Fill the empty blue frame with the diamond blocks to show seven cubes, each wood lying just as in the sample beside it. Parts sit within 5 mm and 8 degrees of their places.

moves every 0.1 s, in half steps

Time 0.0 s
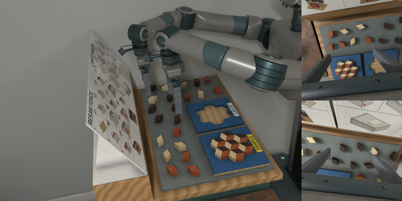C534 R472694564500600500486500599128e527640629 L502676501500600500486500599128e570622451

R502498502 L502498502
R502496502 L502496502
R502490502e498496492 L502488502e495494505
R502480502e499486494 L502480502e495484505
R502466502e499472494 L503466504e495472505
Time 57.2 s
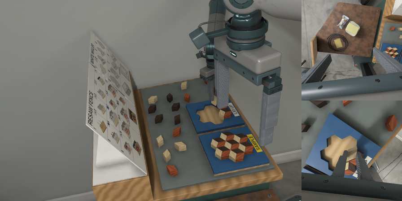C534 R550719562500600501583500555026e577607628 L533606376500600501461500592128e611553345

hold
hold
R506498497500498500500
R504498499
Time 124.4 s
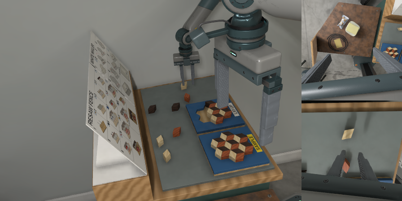C534 R522723612500600500600500494039e584600632 L533606376500600501461500592128e611553345

R472516587500536502500
R484516552502524502500
hold
R500502508
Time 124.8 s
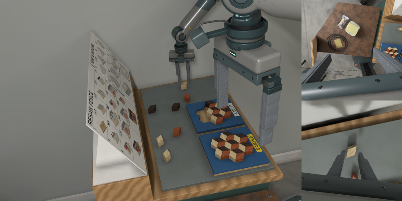C534 R518726623500600500598500478039e582602631 L533606376500600501461500592128e612553345

hold
hold
hold
R502514500
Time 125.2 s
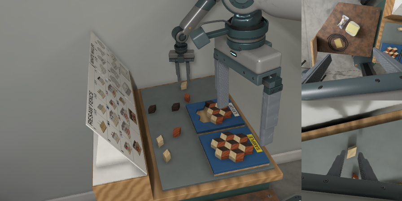C534 R518726624500600500598500478039e582602631 L533606376500600501461500592128e612553345

R502528500500502500500
R504532497
R504522497
hold
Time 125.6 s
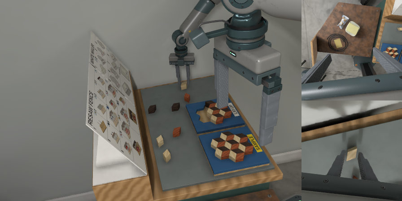C534 R518731623500600500597500477039e580604630 L533606376500600501461500592128e612553345

hold
R502498500
R502498500500500500475
hold
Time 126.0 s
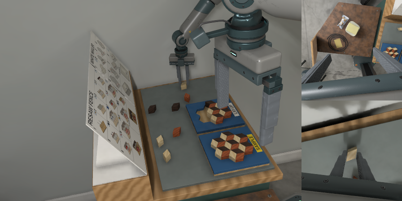C534 R518731624500600500597500477026e580605630 L533606376500600501461500592128e612553345

hold
hold
R502494498
R502476498500496502500
R505456493500490502500
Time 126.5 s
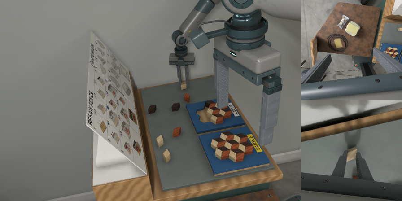C534 R518730623500600500598500478026e580604630 L533606376500600501461500592128e612553345

R511438482500478502500
R519434462500466500500e533476514 Le493502504
R529442431500458500500
R538456403498454498500
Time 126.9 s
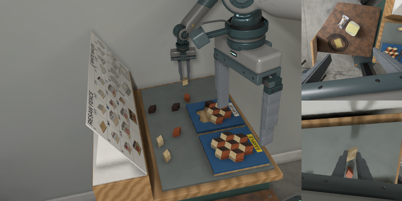C534 R521720617499600501600501495026e585600632 L533606376500600501461500592128e612553345

R544474383498454498500
R547486377500454498500
R548494372500454500500
R548496372500454500500
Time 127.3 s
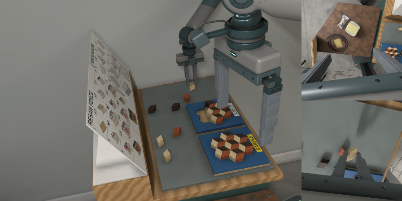C534 R527718597500600501598500521026e586599633 L533606376500600501461500592128e611554345

R548496372498454500500
R551498374498454498500
R548498372498454500500
R547498377500456500500
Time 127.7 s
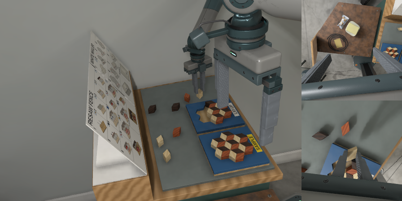C534 R535718578500600500589500545026e582602631 L533606376500600501461500592128e611553345

R538502395500460500500
R531506420500466500500
R521506453500476500500
R513504475
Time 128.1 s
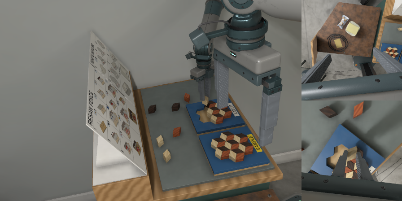C534 R539719565500600500580500560026e576607628 L533607376500600501461500592128e611553345

hold
hold
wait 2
R502500500
R502504500
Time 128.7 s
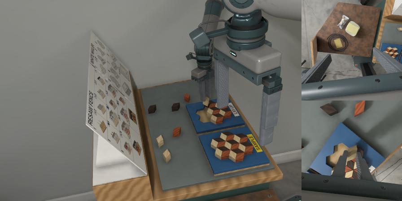C534 R540720565500600500579500561026e576607628 L533606376500600501461500592128e611553345

R506516499
R510526498
R510536498
R508538500
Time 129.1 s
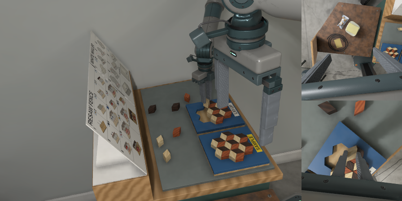C534 R540723565500600500579500561026e575609627 L533606376500600501461500592128e611553345

R504528501500500500500
R502516502500500500513
R502506500
hold
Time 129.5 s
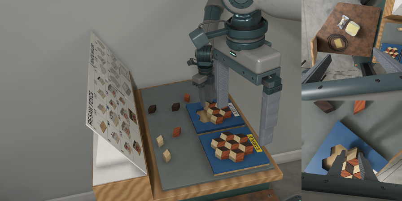C534 R540727565500600500579500561039e573611626 L533606376500600501461500592128e611553345

hold
hold
hold
R497488505
R491476514
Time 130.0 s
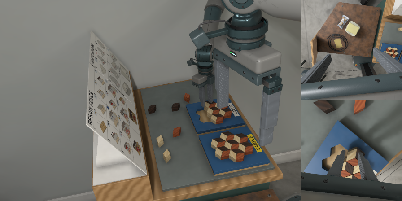C534 R540727565500600500579500561039e573611626 L533606376500600501461500592128e611553345

R475472538500498500500
R459474559
R442482581
R430490591
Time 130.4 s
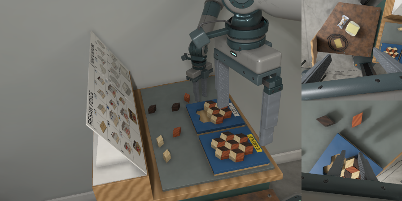C534 R533723575500600500579500562039e577607628 L533606376500600501461500592128e611553345

R425494598500498500500
R425498596
R439508583
R453516564500498502500
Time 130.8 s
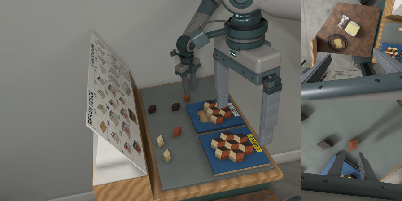C534 R522724589501600500578499563039e578605629 L533606376500600501461500592128e611553345

R473516538
hold
hold
hold
hold
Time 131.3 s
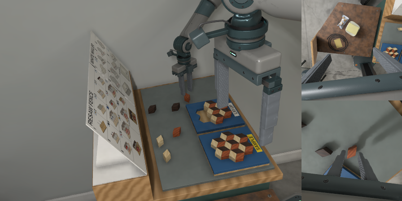C534 R519726593500600500578500563039e577606628 L533606376500600501461500592128e612553345

R502514500
R502530500500498500500
R502532500
R504522499
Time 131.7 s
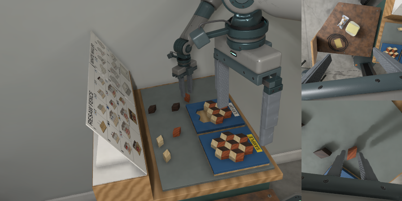C534 R519730593500600500577500564039e575608628 L533606376500600501461500592128e611553345

hold
hold
hold
R502498500500500500475
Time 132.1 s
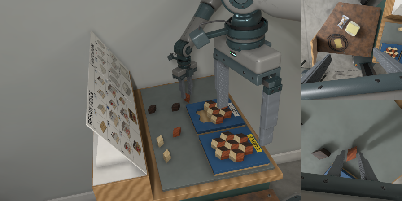C534 R519731593500600500577500564039e575609627 L533606376500600501461500592128e612553345

R502498500
hold
hold
R502494500
R502478498500506502500
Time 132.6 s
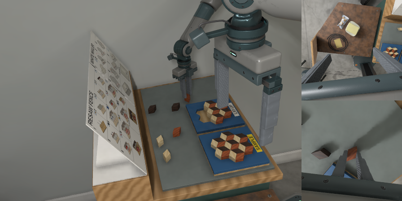C534 R519731593501600500577500564026e575609627 L533606376500600501461500592128e611553345

R503456495500512502500
R507440484500524502500
R514434469500534500500
R522444447500544500500
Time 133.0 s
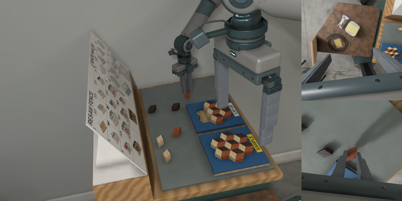C534 R520724591499600500583500555026e578605629 L533606376500600501461500592128e612553345

R528458425500548498500
R531474410500548500500
R534486404500548500500
R536494401500548500500
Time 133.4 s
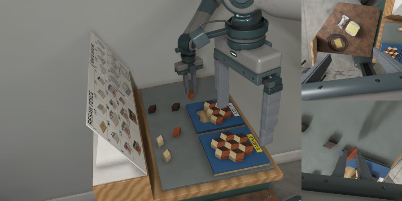C534 R524718579500600500595500532026e577606628 L533606376500600501461500592128e611553345

R536496401500548500500
R536496401500548500500e457526476
R536498401498548500500
R536496401498550500500
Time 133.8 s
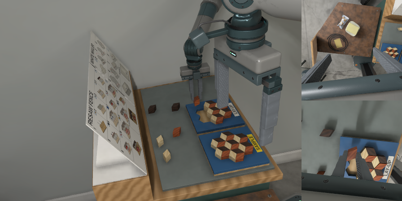C534 R529718563500600500600500506026e571610625 L533606376500600500461500592128e611553345

R538498401500550500500
R538498401500550498500
R534498406500548498500
R529502421500544500500
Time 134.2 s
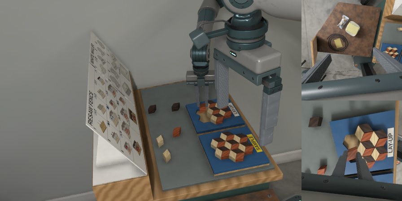C534 R534718548500600500598500479026e564615619 L533606376500600501461500592128e611553345

R525506438500538500500
R515506462498526500500
hold
R505500493
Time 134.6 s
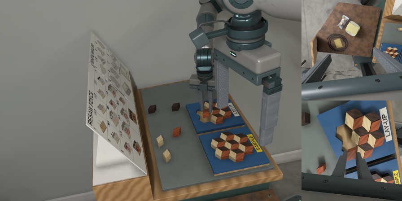C534 R537719540500600500593500463026e560619616 L533606376500600501461500592128e611553345

R504498497500502500500
hold
hold
hold
R504502499
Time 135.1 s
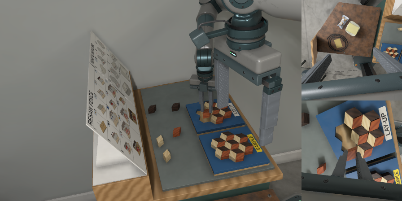C534 R537719540500600500593499462026e559620616 L533606376500600501461500592128e611553345

R506506499
R508518500
R508528500
R506536501500500502500
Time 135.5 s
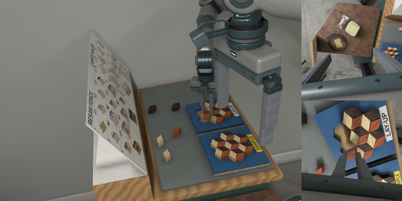C534 R538723540500600500593499462026e559621615 L533606376500600501461500592128e611553345

R504538499
R504530497
R504518497500500500513
hold
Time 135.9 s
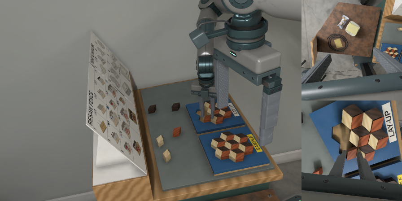C534 R538727540500600500593500462039e559623614 L533606376500600501461500592128e611553345

hold
hold
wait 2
R494486503
R482474510
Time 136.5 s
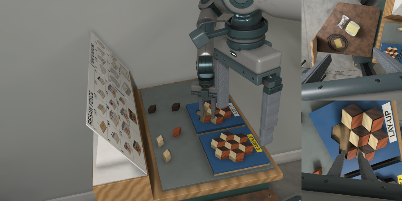C534 R538727540500600500593500462039e559623614 L533606376500600501461500592128e611553345

R454470525
R428474541
R403484556
R388490563500498500500
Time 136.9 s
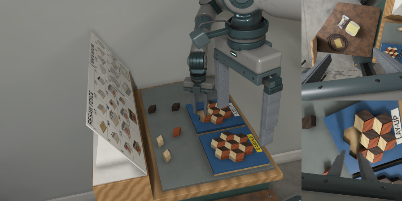C534 R528724545500600500593500462039e560620616 L533606376500600501461500592128e611553345

R379494569
R375496569500498502500
R375496571e476500480
R375496571500498502500e471502475
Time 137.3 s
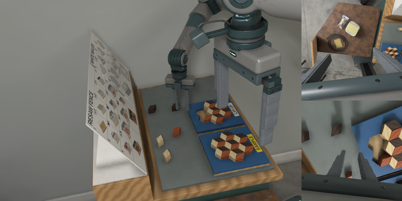C534 R508724556501600500593499463039e558619615 L533606376500600501461500592128e611553345

R375496569
R375496571
R375496571502498502500
R379498569
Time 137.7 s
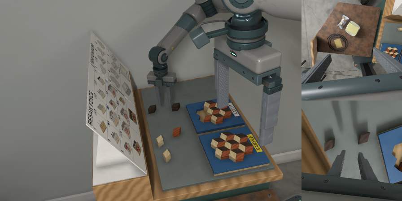C534 R488723568501600499593499464039e553620610 L533606376500600500461500592128e612553345

R397506557
R423516544
R456516527501498504500
hold
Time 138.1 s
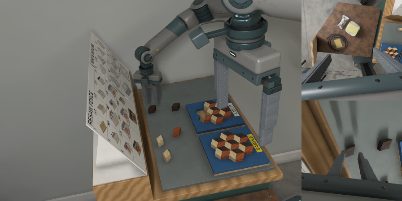C534 R473725576501600500594499465039e547624603 L533607376500600500461500592128e612553345

hold
hold
hold
R502498498
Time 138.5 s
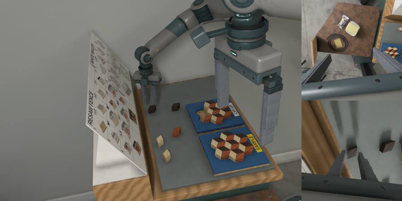C534 R473726577500600500594500465039e547624603 L533606376500600501461500592128e612553345

R502508498
R503524495500498500500
R506530497
R506526497
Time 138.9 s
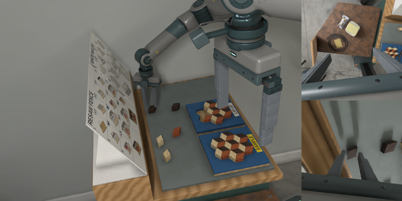C534 R473729576500600500594500466039e547626602 L533606376500600501461500592128e612553345

hold
hold
hold
R504498497500500500475
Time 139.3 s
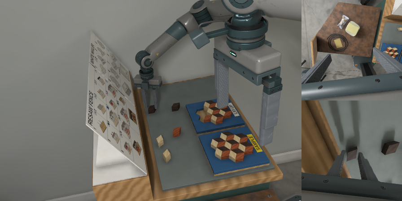C534 R473731576500600500594500466039e546626601 L533606376500600501461500592128e612553345

hold
hold
hold
R502494500500498500500
R504476499500494500500
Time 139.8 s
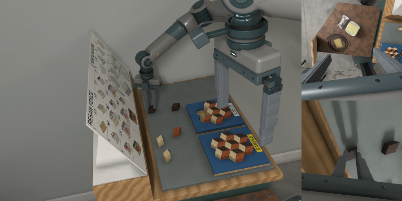C534 R473731576500600500594500466026e546627601 L533606376500600501461500592128e612553345

R506454497500488500500
R511438496500474500500
R520434490500462500500
R536442485500452500500
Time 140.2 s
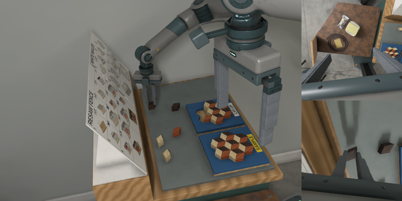C534 R474724575500600500597500477026e548623604 L533606376500600501461500592128e612553345

R551456478500450500500
R560474474500448500500
R564486471500448500500
R566494471500446498500
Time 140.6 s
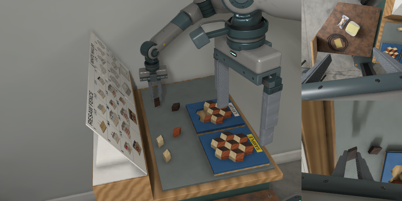C534 R482719572499600500600501505026e552619610 L533606376500600501461500592128e612553345

R566496471500448498500
R566496471500448498500
R566496471500448500500
R566498471500448500500
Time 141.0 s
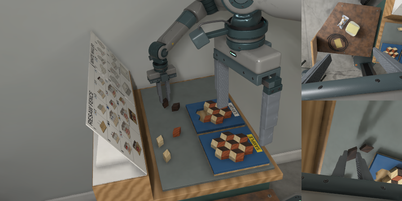C534 R492718567500600500594500534026e556617613 L533606376500600501461500592128e612553345

R566498471500448500500
R564498471500448500500e510490510
R565498469500446498500
R564496471500446498500
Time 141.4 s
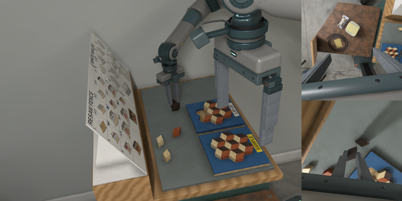C534 R502718563499600500580500560026e559616616 L533606376500600501461500592128e612553345

R566496471500448498500
R566498471500448500500
R566498471500448500500
R566498471500448500500
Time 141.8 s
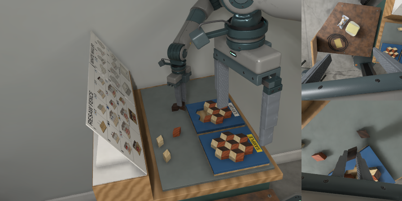C534 R512718558500600500560500580026e561615618 L533606376500600501461500592128e612553345

R564498471500448500500
R564498471500448500500
R564498471500448500500
R566498471500448500500
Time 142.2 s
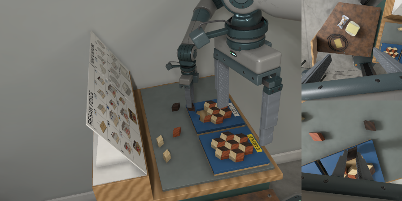C534 R521718554499600500534500594026e563614619 L533606376500600501461500592128e612553345

R566498471500448498500
R566496471500448498500
R562498472500448498500
R552502475500452500500
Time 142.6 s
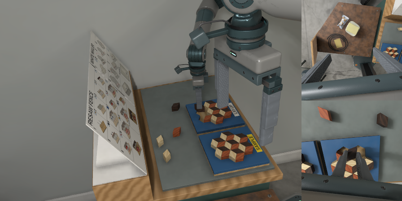C534 R531718549500600500506500600026e564615620 L533606376500600501461500592128e611553345

R541506482500458500500
R526506489500472500500
hold
hold
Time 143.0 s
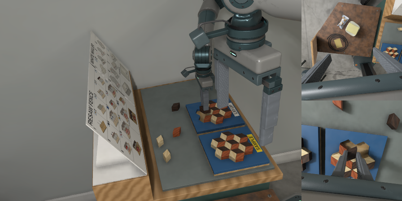C534 R536719547500600500488500599026e563616619 L533606376500600501461500592128e611553345

R504498497
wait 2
R502500498
R500504498
R504514497
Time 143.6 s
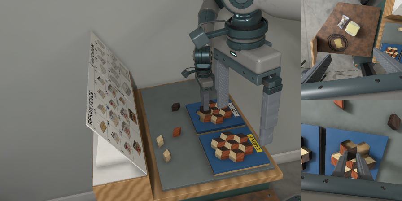C534 R536720547500600500487500599026e563616619 L533606376500600501461500592128e611553345

R509526496
R512534498
R508538498e485514487
R504528501
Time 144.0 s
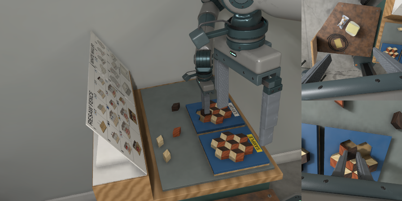C534 R537725547500600500487500599026e562618618 L533606376500600501461500592128e611553345

R500518500500500502513
hold
hold
R504498499500500500500
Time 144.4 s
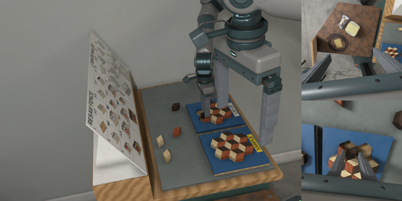C534 R537727547500600500487500599039e561619617 L533606376500600501461500592128e611553345

hold
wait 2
R495488493500498500500
R481478487
R453472470500496500500
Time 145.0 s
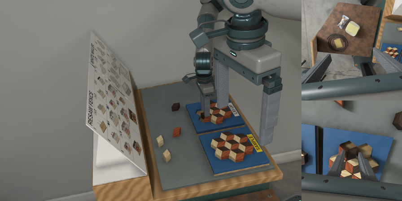C534 R536726546500600500486500599039e561618617 L533606376500600501461500592128e611553345

R426476455500494500500
R398484438500492500500
R382490429500492500500
R373494425500492500500
